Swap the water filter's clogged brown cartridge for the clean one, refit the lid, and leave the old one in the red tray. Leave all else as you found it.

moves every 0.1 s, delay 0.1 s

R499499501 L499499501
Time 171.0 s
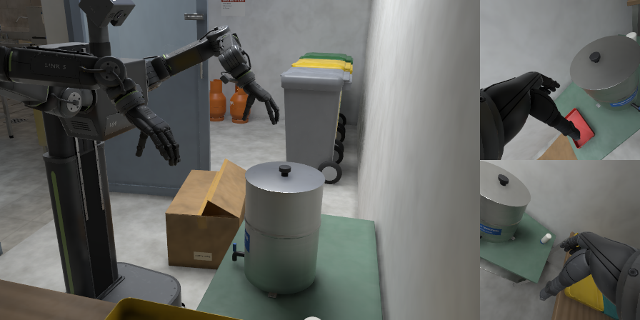C520 R450580469500600500592500461080t513490603i518589604m503590605r489590602l476588586e354530469 L513583561500600500408500539081t513510603i518411604m503410605r489410602l476412586e481531645

B503498505
B511493517
B522487533
B533481548
B540477559
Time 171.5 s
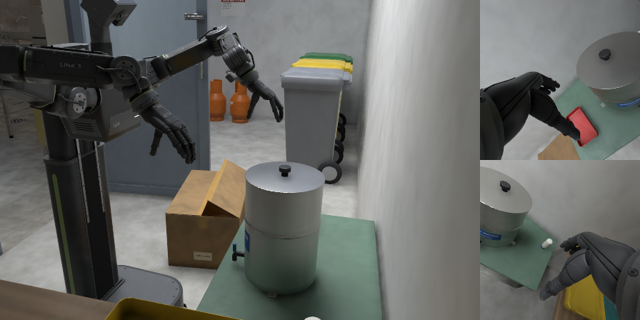C520 R462579469500600500595500468080t513490603i518589604m503590605r489590602l476588586e363529464 L519582565500600500405500532081t513510603i518411604m503410605r489410602l476412586e481531646

B545474566
B547474569
B545475567
B540477560
B533481549
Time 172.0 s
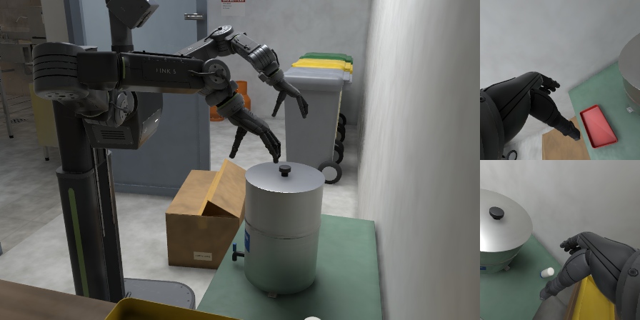C520 R510580472500600500600500492080t513490603i518589604m503590605r489590602l476588586e412529445 L541583579500600500400500508081t513510603i518411604m503410605r489410602l476412586e483531650

B524487535
B512493518
hold
hold
hold
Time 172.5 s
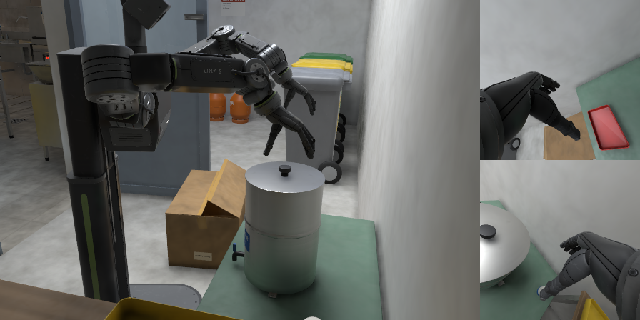C520 R525580477500600500600500500080t513490603i518589604m503590605r489590602l476588586e435530440 L547583587500600500400500500081t513510603i518411604m503410605r489410602l476412586e483531652

hold
hold
hold
hold
hold
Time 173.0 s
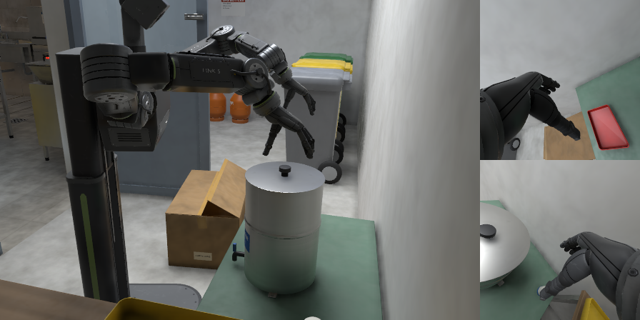C520 R525580477500600500600500500080t513490603i518589604m503590605r489590602l476588586e435530440 L547583586500600500400500500081t513510603i518411604m503410605r489410602l476412586e484531651

R498499499
R500498494500501499500
R500497484500504499500
R499496473501506498500e489509494
R498497463501508497500e484516491
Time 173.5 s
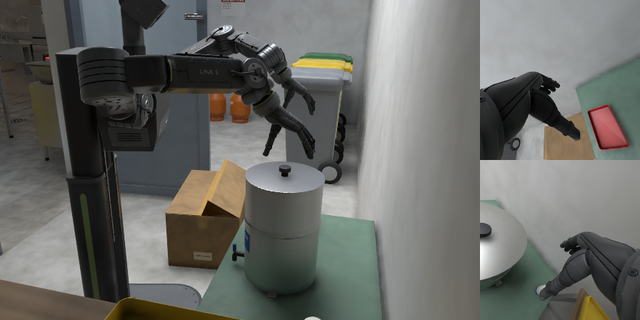C520 R525579473501600500600499497080t513490603i518589604m503590605r489590602l476588586e434531439 L547583586500600500400500500081t513510603i518411604m503410605r489410602l476412586e484531651

R497499456502510496500e482521490
R497503452502511497500e483528489
R497509452503510498500e486534489
R499516457504508499500e493539490
R503521465504506500500e499543491
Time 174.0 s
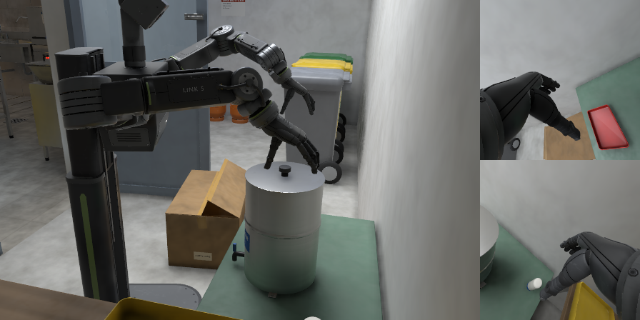C520 R524581453506600505598495483080t513490603i518589604m503590605r489590602l476588586e427542435 L547583586500600500400500500081t513510603i518411604m503410605r489410602l476412586e484531651

R508525476503503501500e509544493
R514526487502500501500e518542495 L499500501
R519524498501497502500e525539500
R523520507499495502500e531532503 Le501500498
R525514513497493502500e534523505
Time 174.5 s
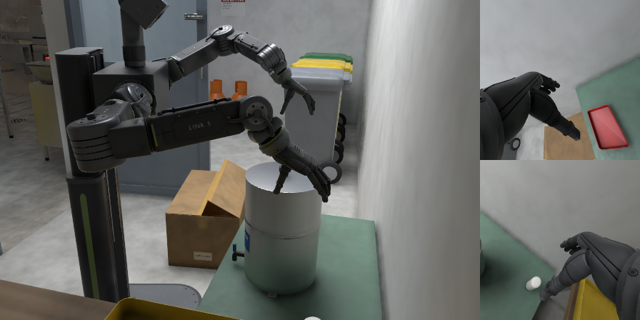C520 R530592445504599510598498481080t513490603i518589604m503590605r489590602l476588586e430560432 L547583586500600500400500500081t513510603i518411604m503410605r489410602l476412586e484531651

R525507517495493502500e535514506
R523503517494493502500e533507507
R519499515494494501500e528503507
R515497512494495500500e522500506
R510497508496496500500e514498504
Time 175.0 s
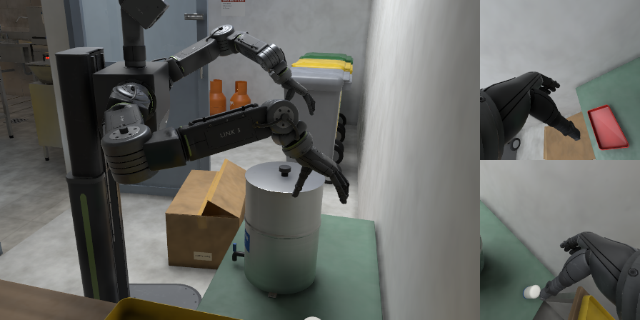C520 R541595451500600503600500492080t513490603i518589604m503590605r489590602l476588586e444566434 L547583586500600500400500500081t513510603i518411604m503410605r489410602l476412586e484531651

R505497505
R501498503499499500500
hold
hold
hold
hold
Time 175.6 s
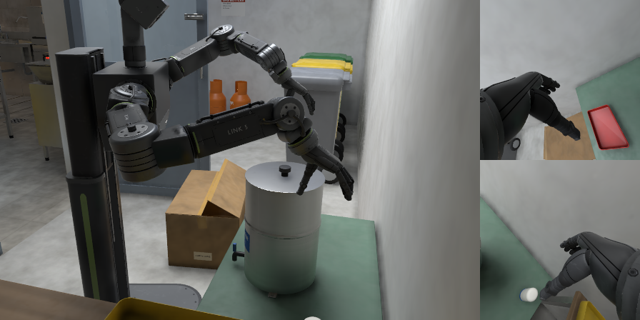C520 R543594453500600500600500494080t513490603i518589604m503590605r489590602l476588586e448565435 L547583586500600500400500500081t513510603i518411604m503410605r489410602l476412586e484531651

R498498501
R498498502
hold
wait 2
Rt500505501i500495501m500494500r500495500l500496502 L496501487500502500500t500495501i500505501m500506500r500506500l500504502
Rt500511501i500489501m500489500r500489500l500492504 L492503471500504500500t500489501i500511501m500511500r500511500l500508504
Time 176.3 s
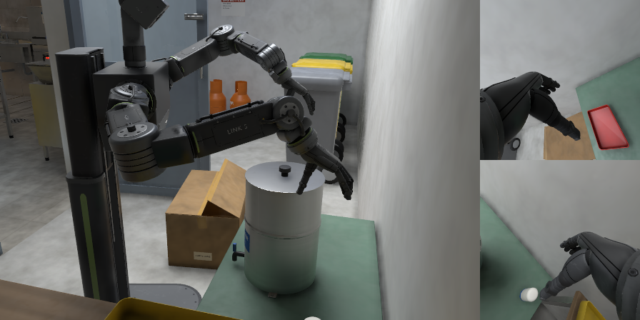C520 R542594453500600500600500494080t513490603i518589604m503589605r489590602l476588586e448565435 L547583586500600500400500500081t513510603i518411604m503411605r489410602l476412586e484531651

Rt500507502i500496501m500497500r500494500l500496502 L487505454500507500500t500489501i500513501m500512500r500512500l500508504
Rt500521501i500490501m500494500r500494500l500495502 L485506443500508500500t500488500i500511500m500512500r500512500l500506503
Rt500503500i500497500l500501500 L483507437500509500500t500489501i500504501m500503500r500506500l501505502e518498456
Rt500498499i500498499l500498501 L483507434499510499500t500499500i500500499m500501500r500501500l501500500e516498452
Rt500499500i500500499m500497500 L482508433499510499500t500499500i500499500m500501500r500502500l500504501e514499449
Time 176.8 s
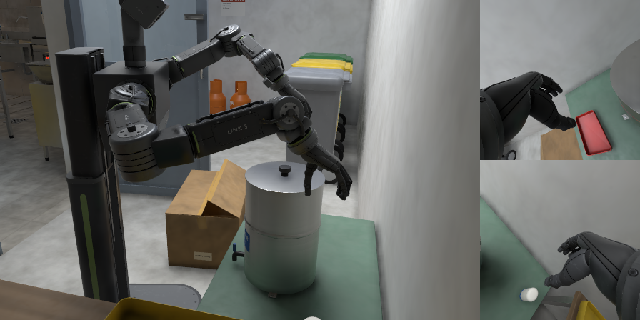C520 R543594453500600500600500494059t513506606i518576606m503579605r490579602l476582589e448565435 L541586563500600501401499511055t513493605i518426606m503425605r490426602l477423591e490530639

Rt501521498i500489500m500493499 L482508432499510500500t501483498i500508500m500506500e513504448
Rt500500499i500498500m500499500 L481508432499510500500t500501500i500502500m500502500r500502500l499500500e511506446
Rt500492499i500504500m500502500 L482508432499510500500t500495500i500504500m500503500l500501500e508509444
L482507435499510499500t499508500i500498500m500499500
L483508439499509499500i500499500e506522451
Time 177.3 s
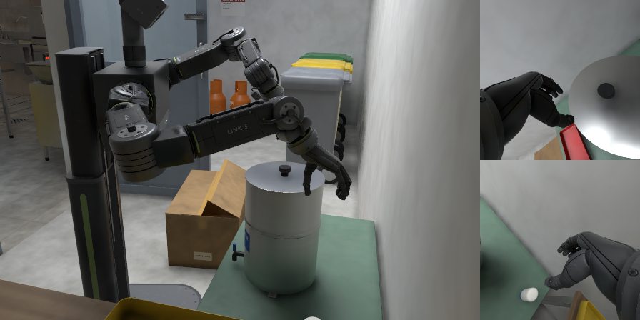C520 R542594453500600500600500494059t513505605i518576606m503577605r490578602l476579590e448565435 L533590533500600501403499526046t513488605i518430606m503429605r490428602l477425591e495531615

L487511454499507499500m500499500e507529464
L492515471499505500500e508532478
L496512487
hold
hold
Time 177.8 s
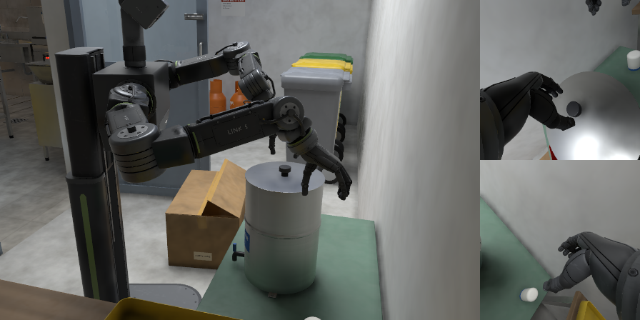C520 R543594453500600500600500494064t513501605i518578606m503577605r490578602l476579590e448565435 L529595516500600501406499534052t512493605i518429606m503428605r490428602l477426592e497541600

hold
hold
hold
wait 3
L499499502
L498499503
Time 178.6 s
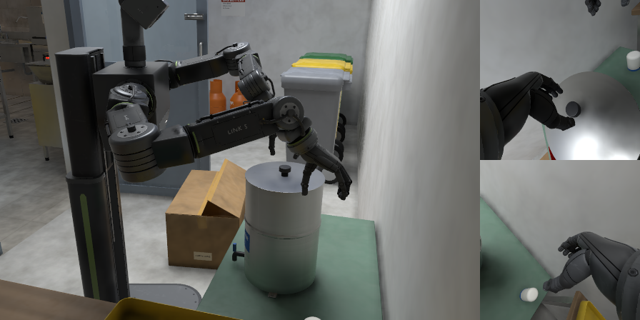C520 R542594453500600500600500494064t513501605i518578606m503577605r490578602l476579590e448565435 L529595516500600500406500534052t512493605i518429606m503428605r490428602l477426592e497541600

hold
hold
L499499501
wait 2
L500508501e503512499
L501518502e506524500
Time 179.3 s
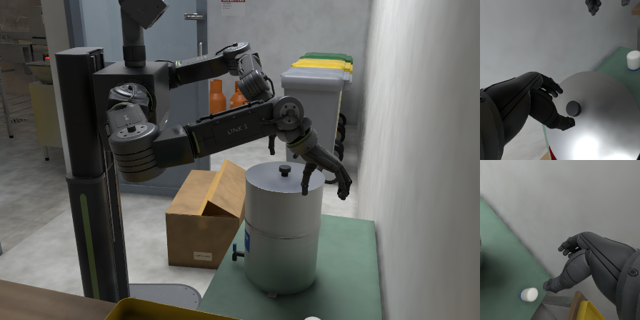C520 R542594453500600500600500494064t513501605i518578606m503577605r490578602l476579590e448565435 L529595517500600500406500534052t512493605i518429606m503428605r490428602l477426592e497541600

L501525502
L501526502e505527500
L500524501e504527499
L499521501
L499513501
